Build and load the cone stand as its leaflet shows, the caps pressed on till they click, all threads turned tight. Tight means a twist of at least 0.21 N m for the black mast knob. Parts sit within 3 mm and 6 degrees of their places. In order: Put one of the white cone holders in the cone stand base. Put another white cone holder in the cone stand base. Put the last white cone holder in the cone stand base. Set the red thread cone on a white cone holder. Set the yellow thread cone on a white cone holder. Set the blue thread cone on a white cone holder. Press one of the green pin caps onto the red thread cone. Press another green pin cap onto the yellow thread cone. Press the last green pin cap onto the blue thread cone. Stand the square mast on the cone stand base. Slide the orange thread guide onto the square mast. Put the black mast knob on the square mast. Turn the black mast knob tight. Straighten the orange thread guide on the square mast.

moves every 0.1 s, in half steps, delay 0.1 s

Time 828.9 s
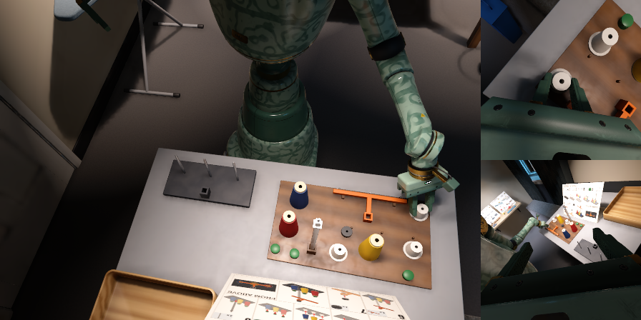C560 R425627417565540435424524439110e377644512 L598747342514587452404500473033e578688438

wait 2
L500488500
L496472500500502500500
L480452500500506500500
L461438498500512500500
L435436498500518500500e497502507
L415440495500524500500e492504503
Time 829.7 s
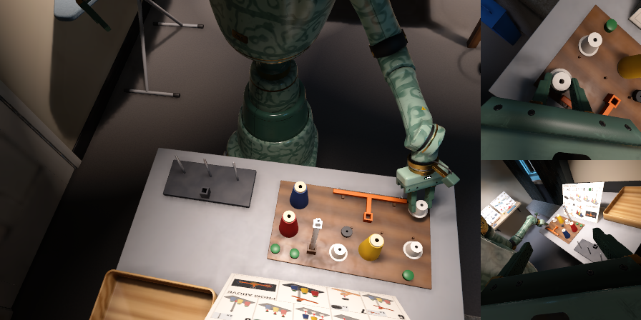C560 R425627417565540435424524439110e377644512 L594738342512587451403500477033e580687440

L403444496499526502500e490506498
L403444496499526502500e491504491
L402446498500526500500e490506487
L399448501500526500500e488506482
L396454507502526501500e486506483
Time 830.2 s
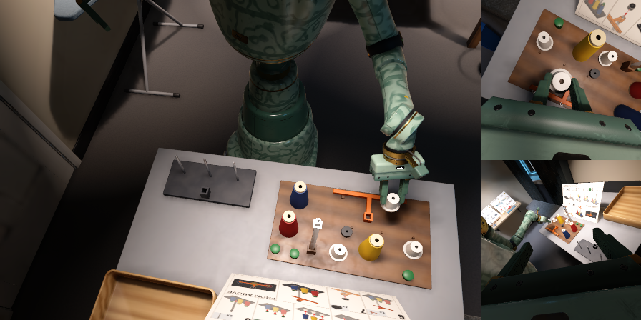C560 R425627417565540435424524439110e377644512 L570723341501586450400501498033e577689439

L394460512501528503500e481508483
L392470518500528500500e478510486
L391480524500528500500e474512489
L392488526500526500500e471510491
L392494531501526503500e467510496
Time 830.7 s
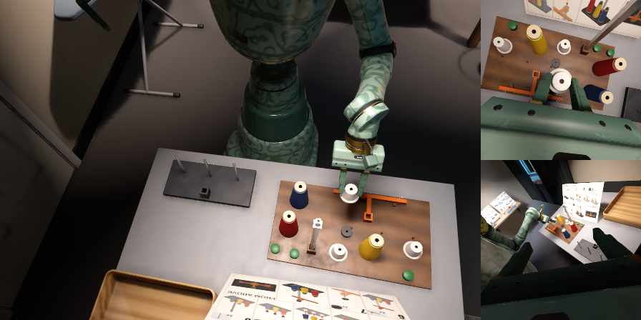C560 R425627417565540435424524439110e377644512 L543714345490586451402501522033e572691436

L392496535501526503500e465510500
L394498542500526500500e464512502
L396500546500526500500e465512504
L399500549500526500500e464510506
L401498555501524503500e463508510
